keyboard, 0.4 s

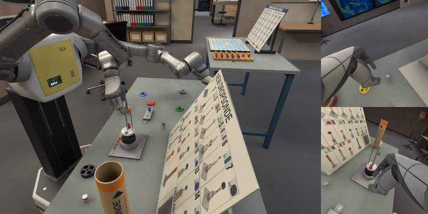R -160 439 711, 30 95 -5, -6 -4 -100, 15, tips 15 29 134, 17 72 135, 7 47 81, -11 44 71. L 248 469 771, -3 95 -31, -99 2 17, 17, tips 15 -28 134, 17 -74 135, 7 -47 80, -11 -43 71. Base. Camera 566, -1 52 86, 100 1 0

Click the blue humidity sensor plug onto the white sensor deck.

R> d37 f9 w59 k1 q32 j1 L> x1
